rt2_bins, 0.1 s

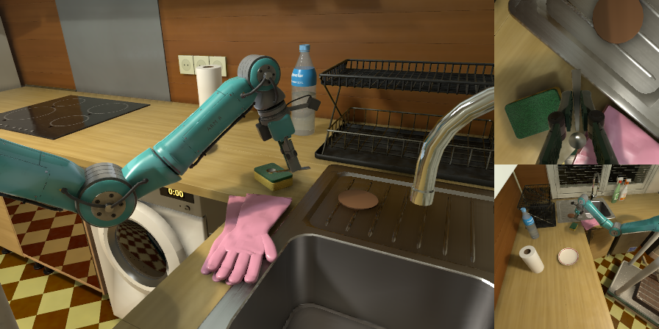R 1082 110 79, 33 -2 -94, -5 -100 0, 10. Camera 773 -626 437, 23 88 -41, 96 -28 -4

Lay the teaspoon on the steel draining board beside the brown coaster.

0 138 111 127 129 127 119 254
